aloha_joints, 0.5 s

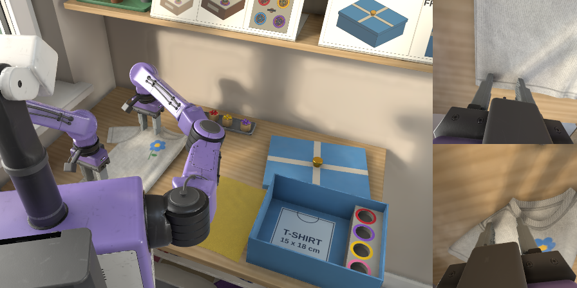R joints 81 22 109 56 -63 -122 109, 646 -184 20, 0 0 -100, -60 -80 0, 43. L joints 137 1 46 104 -23 -60 44, 416 -13 18, 0 0 -100, -60 -80 0, 45. Torso joints 564. Base. Camera -447 -211 841, 76 -14 -64, -18 -98 1
[2.394, 0.011, 0.810, 1.816, -0.410, -1.044, 0.767, 0.47, 1.420, 0.391, 1.904, 0.973, -1.107, -2.126, 1.909, 0.46, 0.564, 0.000, 0.000, 0.000]

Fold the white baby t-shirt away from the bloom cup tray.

[2.384, 0.004, 0.804, 1.813, -0.418, -1.031, 0.765, 0.47, 1.414, 0.390, 1.895, 0.968, -1.117, -2.107, 1.896, 0.46, 0.564, 0.000, 0.000, 0.000]
